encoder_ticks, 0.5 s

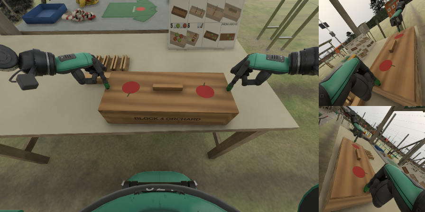R joints -29 85 31 115 131 -48 -55, 437 -259 141, 11 33 -94, 50 80 34, 0, tips 21 44 80, 18 48 125, 6 43 74, -10 40 66, -22 39 60. L joints 82 88 -82 124 116 -32 -30, 449 198 140, 14 -32 -94, -62 71 -34, 0, tips 21 -44 80, 17 -49 125, 6 -44 74, -10 -40 66, -22 -38 60. Torso joints 233. Base. Head 0 49. Camera 134 0 452, 55 0 -83, 0 -100 0
1724,3017,2402,3359,3538,1505,1425,0,21,44,80,18,48,125,6,43,74,-10,40,66,-22,39,60,2977,3048,1118,3454,3365,1684,1702,0,21,-44,80,17,-49,125,6,-44,74,-10,-40,66,-22,-38,60,233,0,0,2048,2048,2601

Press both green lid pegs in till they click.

1717,3042,2368,3344,3570,1532,1383,0,21,44,80,17,48,125,7,43,74,-10,40,66,-22,39,60,2959,3038,1106,3441,3366,1700,1681,0,21,-45,81,17,-48,125,6,-44,74,-10,-40,66,-22,-38,60,232,0,0,2048,2047,2601
